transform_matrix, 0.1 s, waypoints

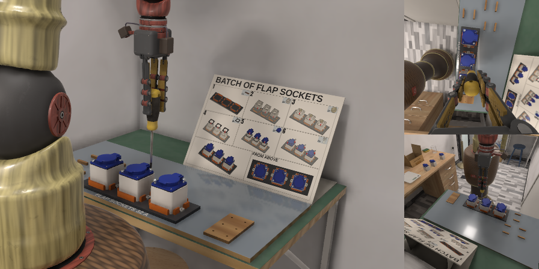R 557 224 257, 0 0 -100, 99 15 0, 31. Camera -309 -507 559, 79 53 -31, 57 -82 5
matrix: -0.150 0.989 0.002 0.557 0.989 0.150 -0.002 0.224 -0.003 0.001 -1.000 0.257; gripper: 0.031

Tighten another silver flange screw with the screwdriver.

matrix: -0.603 0.798 0.001 0.557 0.798 0.603 -0.002 0.225 -0.003 0.000 -1.000 0.257; gripper: 0.022
